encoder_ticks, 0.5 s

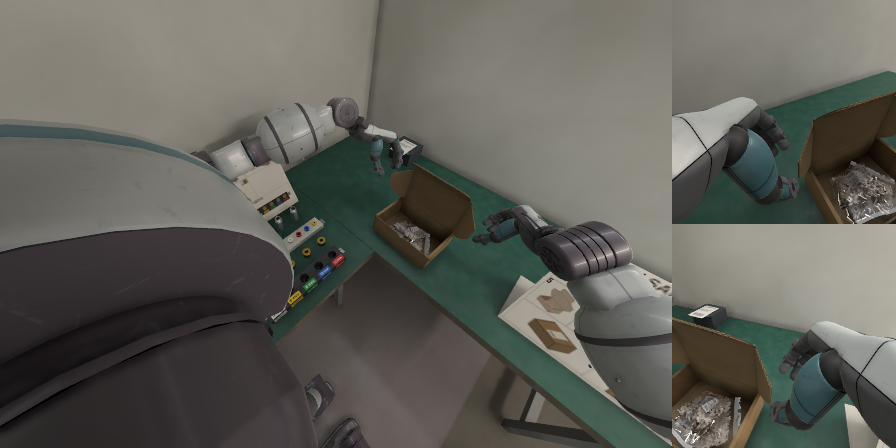R joints 61 34 -61 114 32 -67 75, 662 54 1005, 3 44 -90, 100 4 5, 46, tips 21 25 153, 30 91 154, 6 91 154. L joints 30 60 -14 97 83 -56 10, 674 415 1000, -2 -46 -89, -99 13 -5, 47, tips 21 -24 153, 29 -92 155, 6 -91 154. Torso joints 543. Base. Camera 111 56 1514, 40 46 -80, 75 -66 0
2743,2438,1351,3347,2412,1291,2907,46,21,25,153,30,91,154,6,91,154,2389,2728,1894,3157,2990,1406,2159,47,21,-24,153,29,-92,155,6,-91,154,543,0,0,2048

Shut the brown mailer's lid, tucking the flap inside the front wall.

2785,2436,1311,3240,2533,1506,2659,47,21,25,153,30,91,154,6,92,154,2480,2636,1872,3033,3105,1340,1851,47,21,-24,153,29,-92,154,6,-92,154,543,0,0,2048
